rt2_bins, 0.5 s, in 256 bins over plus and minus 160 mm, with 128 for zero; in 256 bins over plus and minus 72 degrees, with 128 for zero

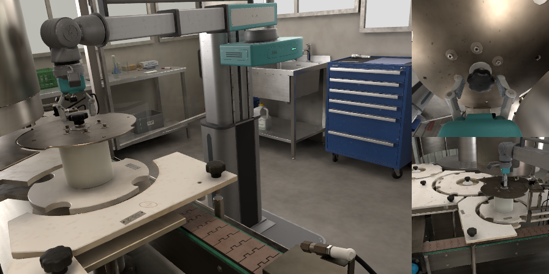R 285 -928 170, 0 0 -100, -18 -98 -1, 55. Camera 1140 -1210 371, -75 59 -32, 64 77 -8

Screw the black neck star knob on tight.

0 128 128 128 128 128 158 119
